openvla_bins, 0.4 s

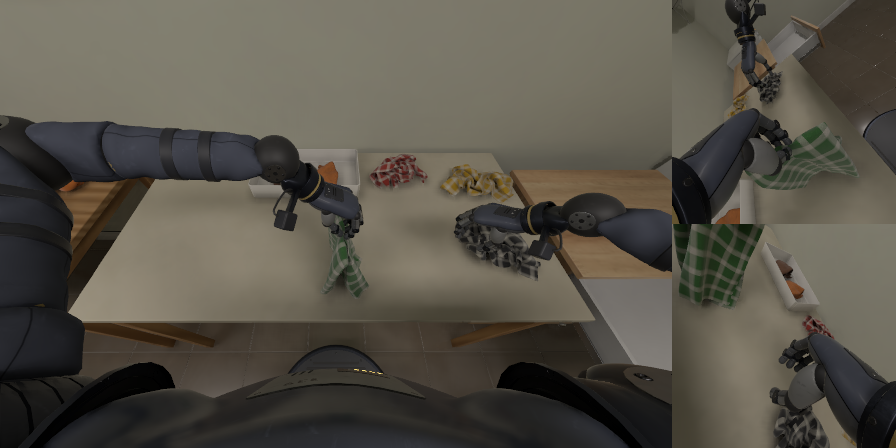R 342 41 569, 1 58 82, -65 -62 44, 40, tips 14 19 124, 21 74 125, 4 75 125, -12 75 122, -28 77 109. L 11 20 507, 0 57 82, -100 3 -2, 0, tips 16 -46 121, 22 -61 125, 4 -60 125, -13 -56 122, -28 -57 110. Base. Head 0 55. Camera 1469, 0 -57 -82

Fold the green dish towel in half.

128 128 128 128 128 128 107 128 128 128 128 128 128 128 128 128 128 128 128 128 128 128 128 116 115 128 128 128 0 128 128 128 128 128 128 128 128 128 128 128 128 128 128 128 128 128 128 128 128
